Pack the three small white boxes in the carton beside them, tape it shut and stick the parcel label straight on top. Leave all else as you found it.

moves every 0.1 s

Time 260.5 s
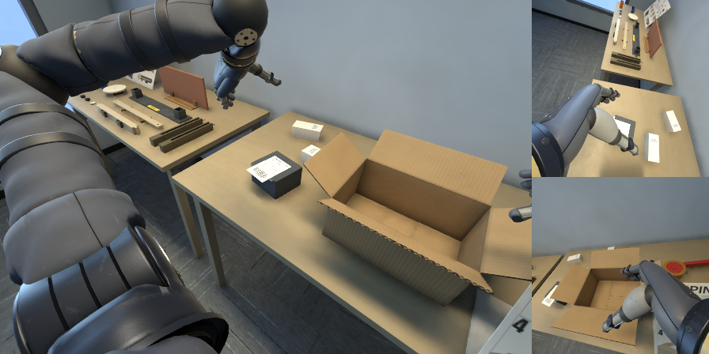C540 R581556309444566550572509568096t515488623i521606624m504606625r487607622l472604602e618572209 L488550388548566558588467465096t515512623i521394624m504394625r487393622l472396602e414531336 E548540

hold
E490504
E465512
E431524
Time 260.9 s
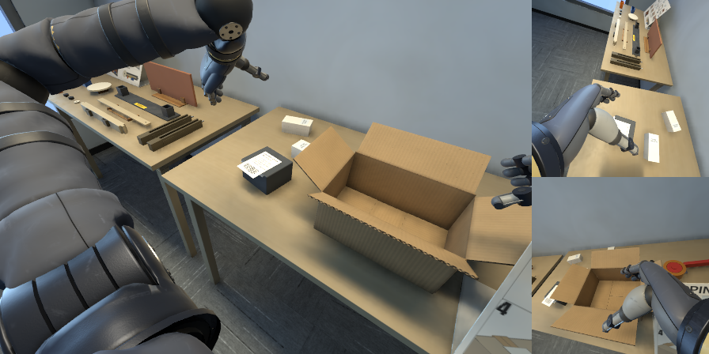C541 R575556315441566546567509574096t515488623i521606624m504606625r487607622l472604602e619572218 L477550387543566562590467472096t515512623i521394624m504394625r487393622l472396602e406530329 E544541

E402535
E388540
E393538
E418529
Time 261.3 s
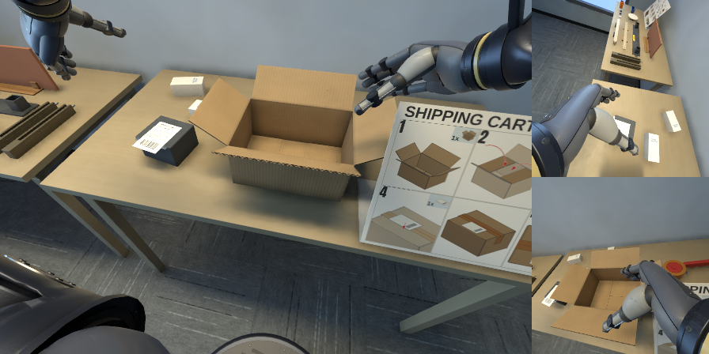C551 R530553342427566515528509596096t515488623i521606624m504606625r487607622l472604602e612569274 L410547364512566574593467514096t515512623i521394624m504394625r487393622l472396602e372527281 E518550

hold
hold
hold
hold
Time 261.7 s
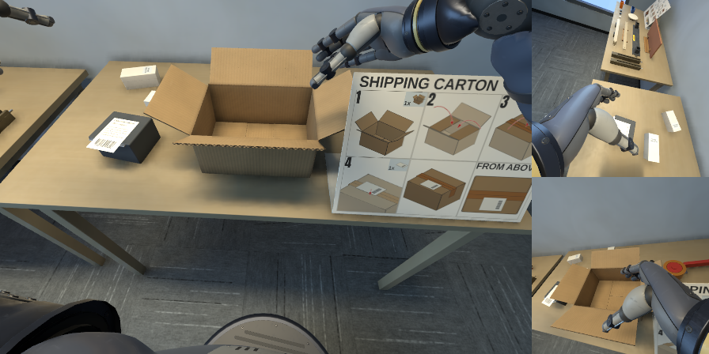C553 R517552346425566507517509598096t515488623i521606624m504606625r487607622l472604602e606568288 L396546353503566575591467525096t515512623i521394624m504394625r487393622l472396602e367527267 E512553

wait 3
R500499500 L500499500
R500496500e500496500 L500496500e500496500
R500492500e500492500 L500492500e500492500
R500487499e500487500 L500487499e500487500
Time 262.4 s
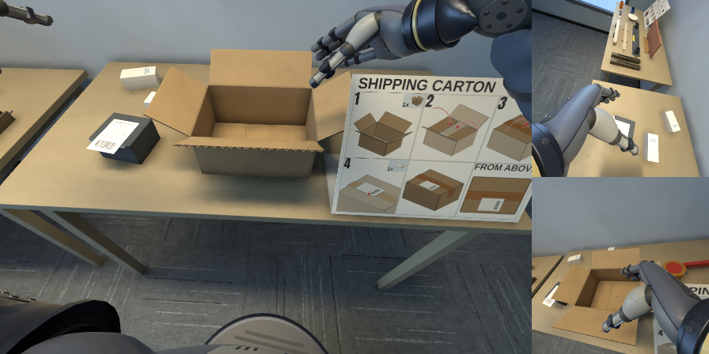C553 R517552346425566507517509598096t515488623i521606624m504606625r487607622l472604602e606568288 L396546353503566575591467525096t515512623i521394624m504394625r487393622l472396602e367526266 E512553

R500483499e500483500 L500483499e500483500
R500478500e500479500 L500478500e500479500
R500474500e499476501 L500474500e501476500
R500474500e499475501 L500474500e501475500
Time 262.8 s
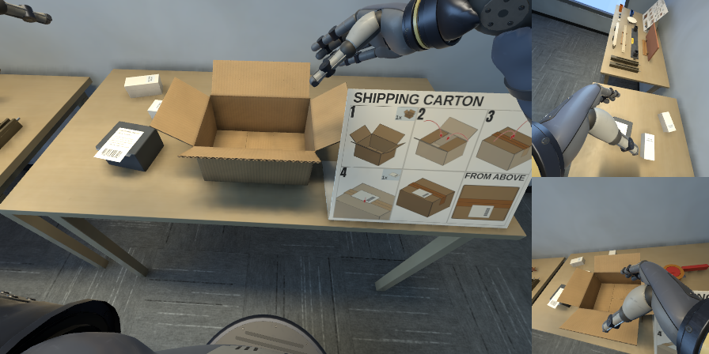C553 R517551346425566507517509598096t515488623i521606624m504606625r487607622l472604602e606567288 L395545353503566575591467525096t515512623i521394624m504394625r487393622l472396602e367526266 E512553

R500476500e500476500 L501476500e501476500
R500478500e500478500 L501478500e500478500
R501478500e500479500 L500479500e500479500
R501478500e500479500 L500478500e500479500
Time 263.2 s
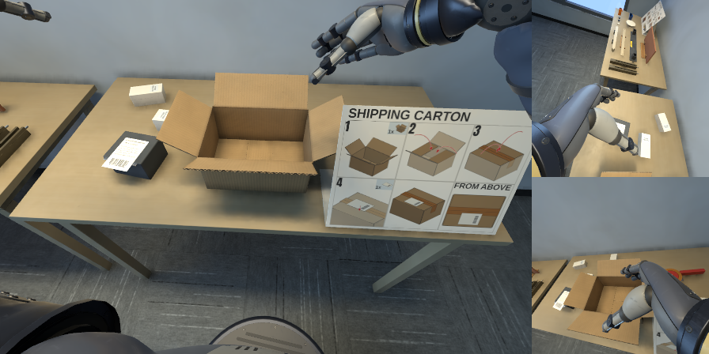C553 R517550346425566507517509598096t515488623i521606624m504606625r487607622l472604602e606567288 L396544353503566575591467525096t515512623i521394624m504394625r487393622l472396602e367525266 E512553

R500480500e500480500 L500479500e500480500
R500481500e500481500 L500481500e500481500
R500482500e500481500 L500482500e500481500
R500481500e500481500 L500481500e500481500
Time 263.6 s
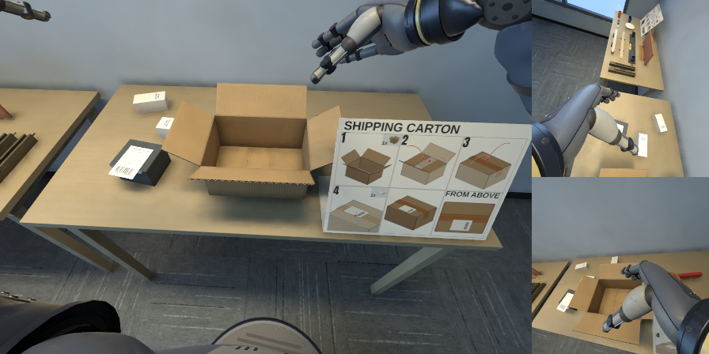C553 R517550346425566507517509598096t515488623i521606624m504606625r487607622l472604602e606567288 L396544353503566575591467525096t515512623i521394624m504394625r487393622l472396602e367525266 E512553

R500481499e500481500 L500481499e500481500
R500479499e500480500 L500479499e500480500
R500480500e500480500 L500479500e500480500
R500481500e500481500 L500481500e500481500
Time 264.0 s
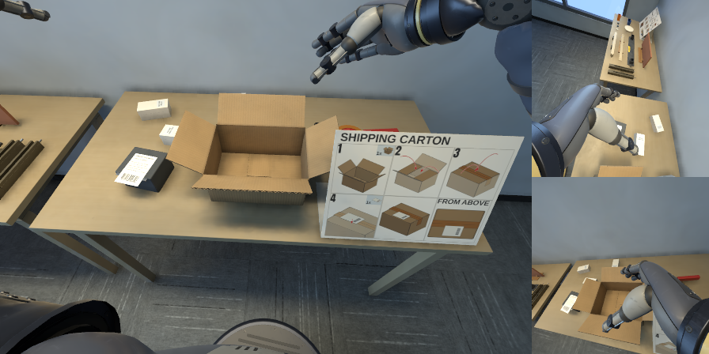C553 R517550345425566507517509598096t515488623i521606624m504606625r487607622l472604602e606567288 L396544353503566575591467525096t515512623i521394624m504394625r487393622l472396602e367525266 E512553

R500481500e500481500 L500481500e500481500
R500481500e500481500 L500481500e500481500
R500481500e500481500 L500481500e500481500
R500481500e500481500 L500481500e500481500
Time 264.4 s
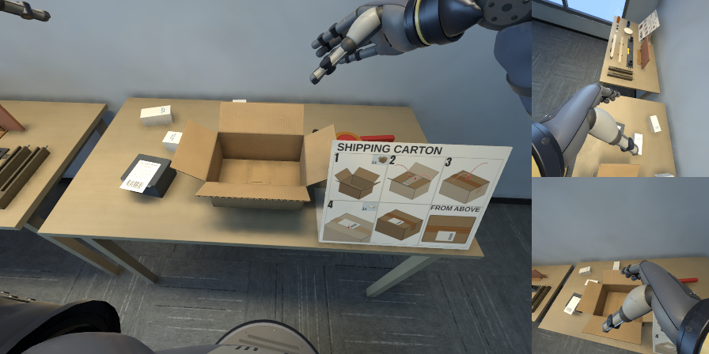C553 R517550346425566507517509598096t515488623i521606624m504606625r487607622l472604602e606567288 L396544353503566575591467525096t515512623i521394624m504394625r487393622l472396602e367525266 E512553

R501481500e500481499 L500481500e500481500
R500480500e500480500 L500480500e500480500
R500480500e500480500 L500480499e500480500
R500479499e500479500 L500479499e500480500
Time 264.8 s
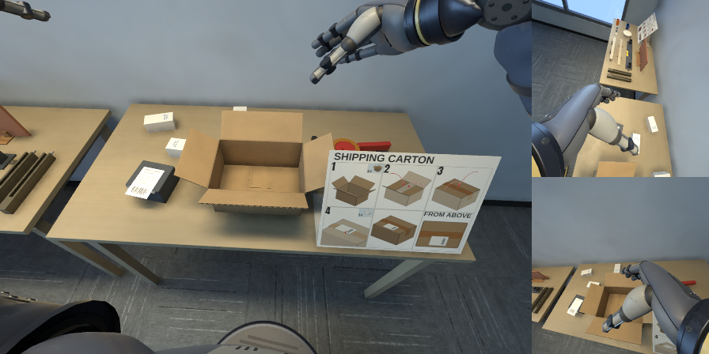C553 R517550346425566507517509598096t515488623i521606624m504606625r487607622l472604602e606567288 L395544353503566575591467525096t515512623i521394624m504394625r487393622l472396602e367525266 E512553

R500481499e501481499 L500481500e500481500
R500485500e501484499 L500485500e499484501
R500491500e501489498 L501490500e499488501
R500495500
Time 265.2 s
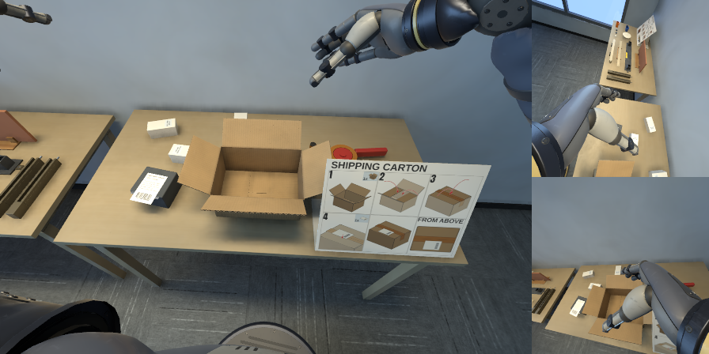C553 R517552346425566507517509598096t515488623i521606624m504606625r487607622l472604602e606568288 L396546353503566575591467525096t515512623i521394624m504394625r487393622l472396602e367526267 E512553

hold
hold
hold
hold
B500500501
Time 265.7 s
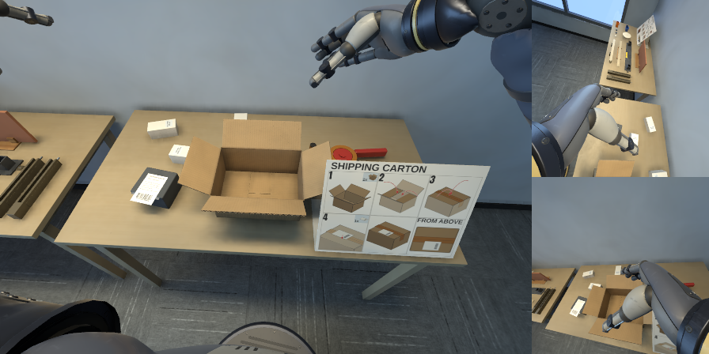C553 R517552346425566507517509598096t515488623i521606624m504606625r487607622l472604602e606568288 L396546353503566575591467525096t515512623i521394624m504394625r487393622l472396602e367526267 E512553

B501500505
B503500512
B505500520
L499500501 B507500527
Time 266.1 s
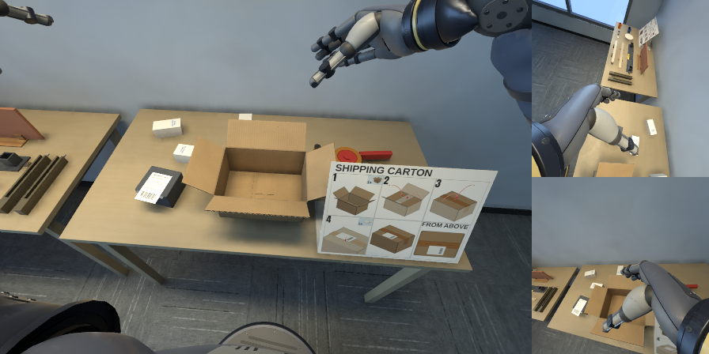C553 R517552346425566507517509598096t515488623i521606624m504606625r487607622l472604602e606568288 L396546353503566575591467525096t515512623i521394624m504394625r487393622l472396602e367526267 E512553

L498500500 B508500534
B510500541
R499500500 L499500499 B511501548
B513501554
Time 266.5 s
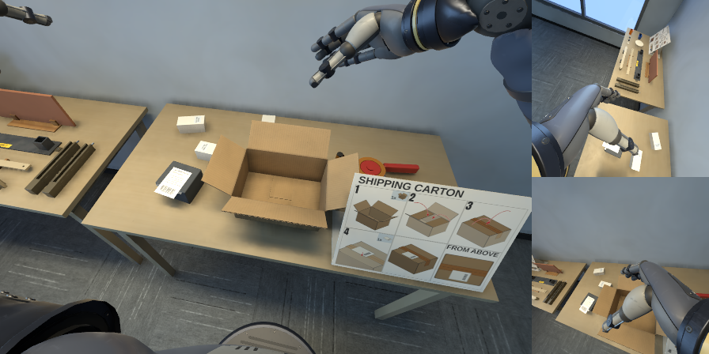C553 R517552346425566507517509598096t515488623i521606624m504606625r487607622l472604602e606568288 L395546353503566575591467525096t515512623i521394624m504394625r487393622l472396602e367527267 E512553

L499500500 B514501560
B516501564
R499500500 L499500500 B517501569
B518501573
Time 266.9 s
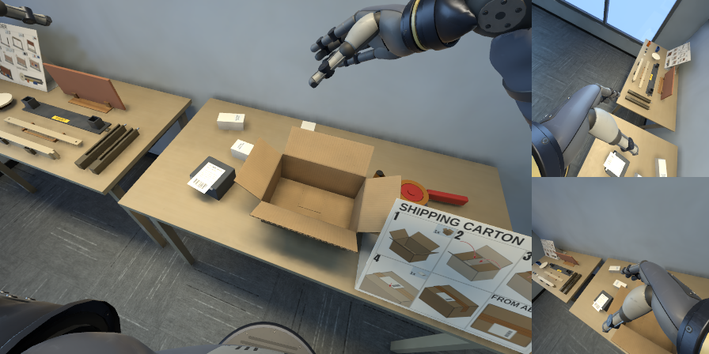C553 R517552346425566507517509598096t515488623i521606624m504606625r487607622l472604602e606568288 L395546353503566575591467525096t515512623i521394624m504394625r487393622l472396602e367527266 E512553

B518501577
B519502580
B520502582
R499499500 L499500499 B520502583
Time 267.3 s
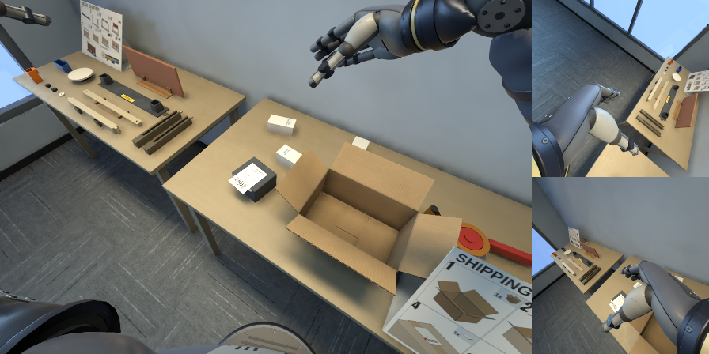C553 R517552346425566507517509598096t515488623i521606624m504606625r487607622l472604602e606568288 L395546353503566575591467525096t515512623i521394624m504394625r487393622l472396602e367527266 E512553

B520502583
B521502584
B521502584
B520502583
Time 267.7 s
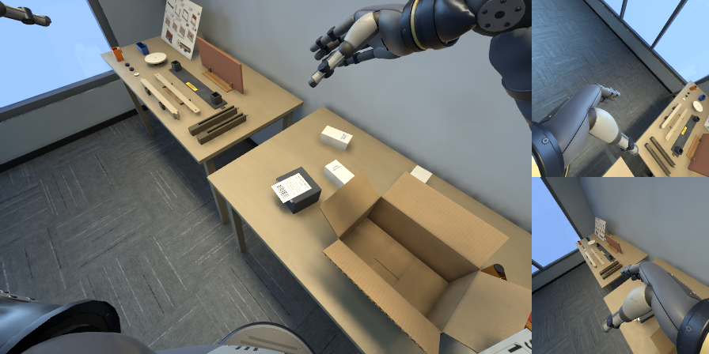C553 R517552346425566507517509598096t515488623i521606624m504606625r487607622l472604602e606568288 L395546353503566575591467525096t515512623i521394624m504394625r487393622l472396602e366527266 E512553

B519502581
B519502578
L500499499 B518502575
B517502571
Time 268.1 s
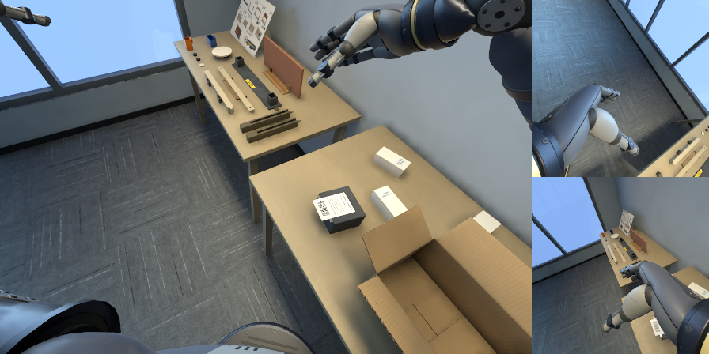C553 R517552346425566507517509598096t515488623i521606624m504606625r487607622l472604602e606568288 L395546353503566575591467525096t515512623i521394624m504394625r487393622l472396602e367527266 E512553

B516502567
B515501562
B514501557
R501500499 B513501552
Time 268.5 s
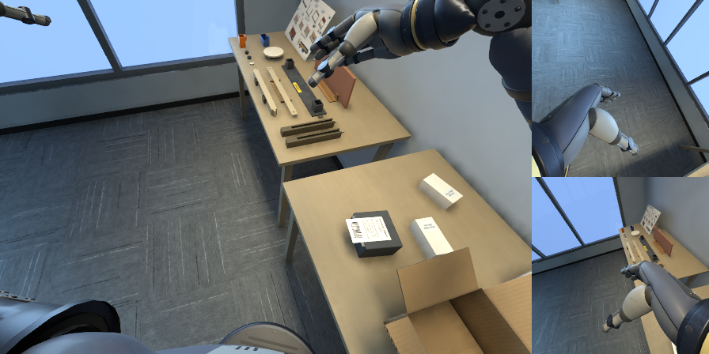C553 R517552346425566507517509598096t515488623i521606624m504606625r487607622l472604602e606568288 L395546353503566575591467525096t515512623i521394624m504394625r487393622l472396602e367527266 E512553

L501500500 B511501547
B509501539
B507501532
L501499499 B506501525
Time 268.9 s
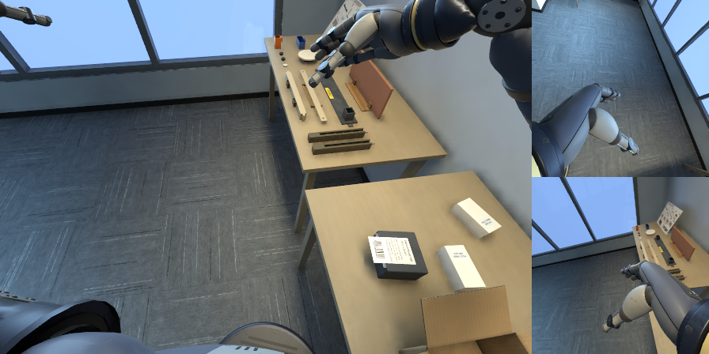C553 R517552346425566507517509598096t515488623i521606624m504606625r487607622l472604602e606568288 L395546353503566575591467525096t515512623i521394624m504394625r487393622l472396602e367527266 E512553

B504501519
R502500499 L501499500 B502501511
L502499500 B501501503
B500501496
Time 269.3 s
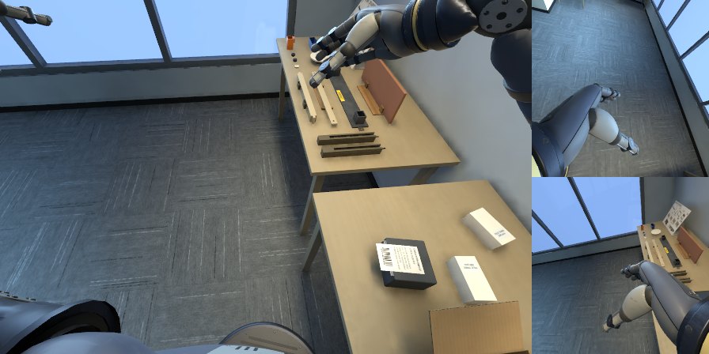C553 R517552345425566507517509598096t515488623i521606624m504606625r487607622l472604602e606568288 L396546353503566575591467525096t515512623i521394624m504394625r487393622l472396602e367526266 E512553

B500501489
B500501482
B501501476
R501500500 L501500501 B501501469
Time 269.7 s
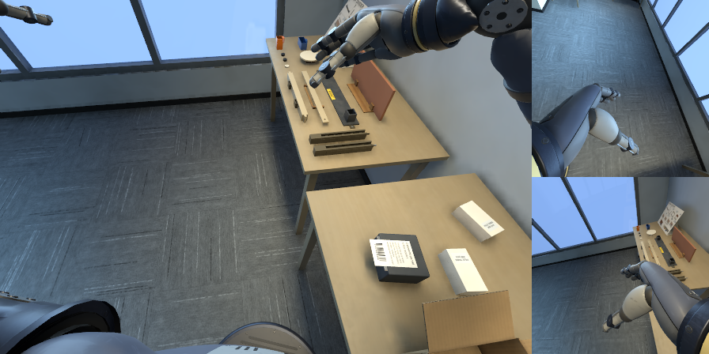C553 R517552345425566507517509598096t515488623i521606624m504606625r487607622l472604602e606568288 L396546353503566575591467525096t515512623i521394624m504394625r487393622l472396602e367526267 E512553

R502500500 B501501462
B501501456
L502500500 B501501451
L501500500 B501501446
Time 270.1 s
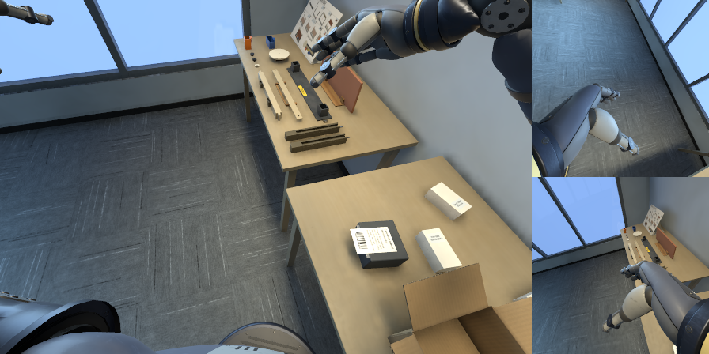C553 R518552345425566507517509598096t515488623i521606624m504606625r487607622l472604602e606568288 L396546353503566575591467525096t515512623i521394624m504394625r487393622l472396602e367526267 E512553

B501501441
B502501436
L501500500 B502501432
R501500500 B502501428
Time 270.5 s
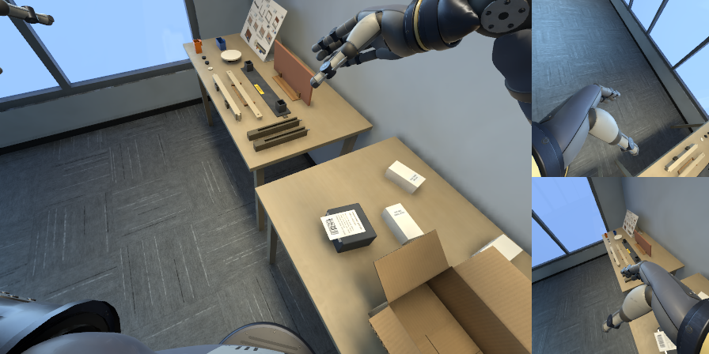C553 R518552345425566507517509598096t515488623i521606624m504606625r487607622l472604602e607568288 L396546354503566575591467525096t515512623i521394624m504394625r487393622l472396602e368526267 E512553

B502501424
B503501421
R501499499 B503501418
B503501416
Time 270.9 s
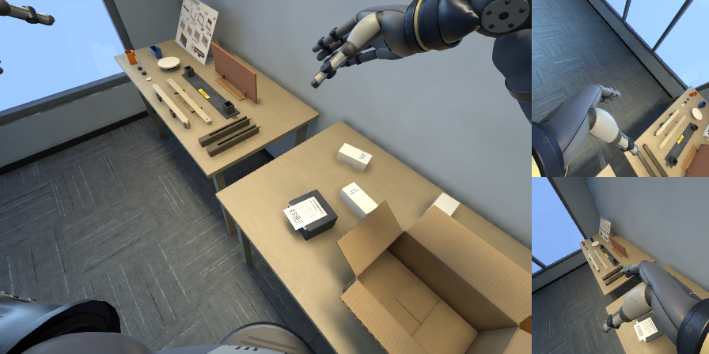C553 R518552345425566507517509598096t515488623i521606624m504606625r487607622l472604602e607568288 L396546354503566575591467525096t515512623i521394624m504394625r487393622l472396602e367526267 E512553

L501499500 B502501414
B503501413
B503501413
B503501413
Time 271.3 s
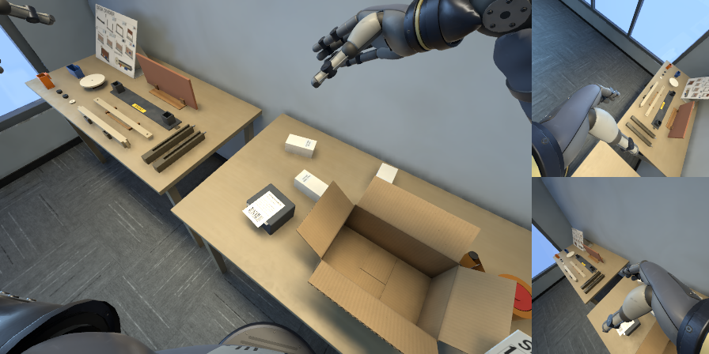C553 R518552345425566507517509598096t515488623i521606624m504606625r487607622l472604602e606568288 L396546354503566575591467525096t515512623i521394624m504394625r487393622l472396602e367525267 E512553

B503501413
B503501415
B503501416
L500500499 B503501419
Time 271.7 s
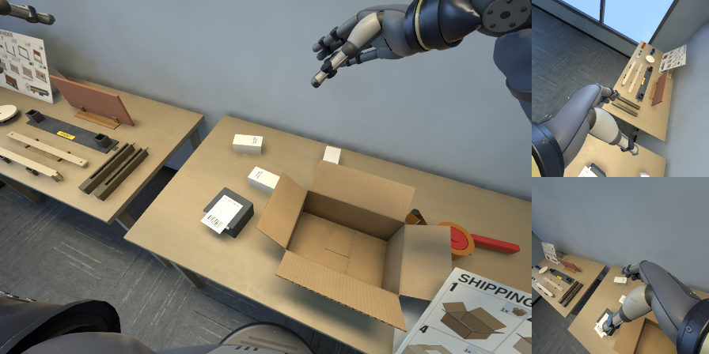C553 R518552345425566507517509598096t515488623i521606624m504606625r487607622l472604602e607568287 L396546354503566575591467525096t515512623i521394624m504394625r487393622l472396602e368525267 E512553

B503501421
B503502424
B503502428
B503502432
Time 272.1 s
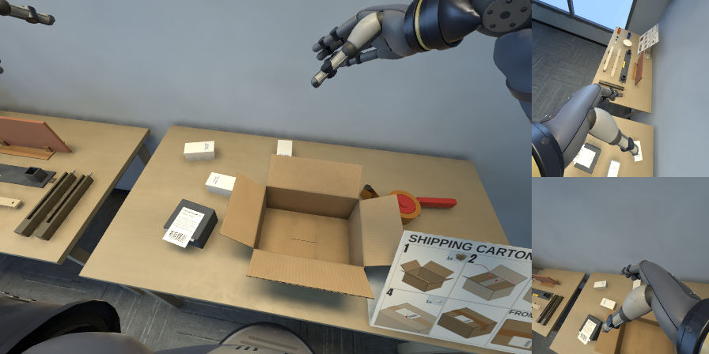C553 R518552345425566507517509598096t515488623i521606624m504606625r487607622l472604602e606568287 L396546354503566575591467525096t515512623i521394624m504394625r487393622l472396602e367525267 E512553

B503502436
B503502441
R499500500 L499500499 B502502447
B502502452
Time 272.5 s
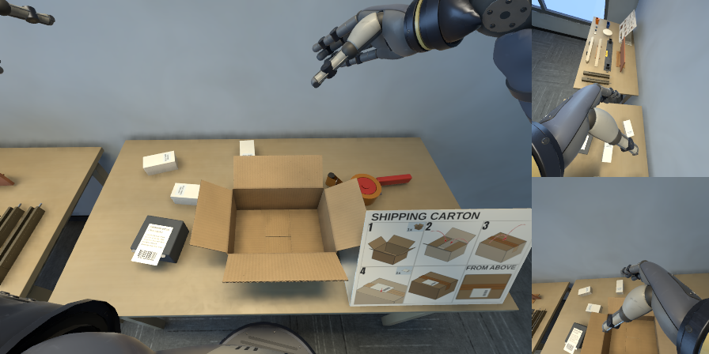C553 R518552345425566507517509598096t515488623i521606624m504606625r487607622l472604602e606568287 L396546354503566575591467525096t515512623i521394624m504394625r487393622l472396602e367525267 E512553

B501502459
B501502465
L499500499 B501502471
B501502478
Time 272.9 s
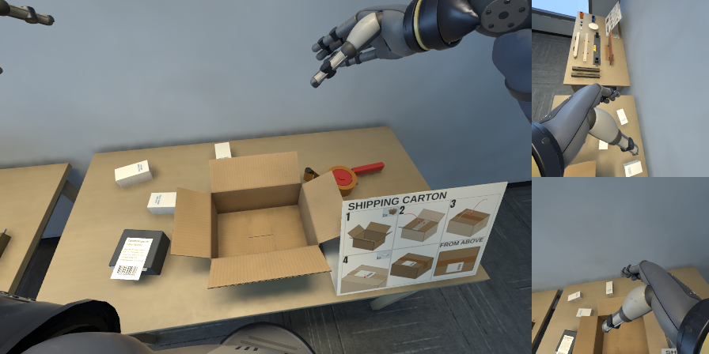C553 R518552346425566507517509598096t515488623i521606624m504606625r487607622l472604602e606568288 L396546353503566575591467525096t515512623i521394624m504394625r487393622l472396602e367526267 E512553

R499500500 B501502484
R498500500 L499500499 B501502491
hold
hold
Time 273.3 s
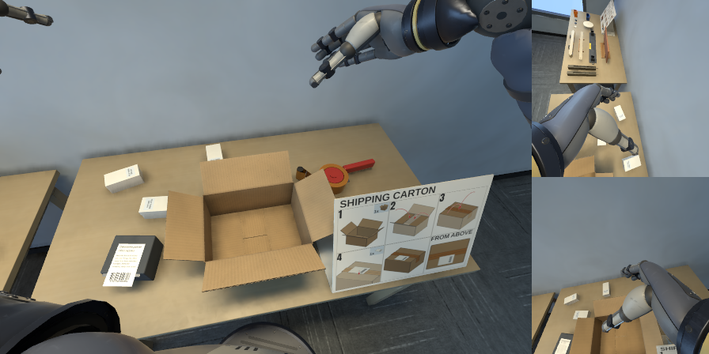C553 R517552346425566507517509598096t515488623i521606624m504606625r487607622l472604602e606568288 L396546353503566575591467525096t515512623i521394624m504394625r487393622l472396602e367526266 E512553

hold
hold
hold
R500501500 L500501500 B500500500
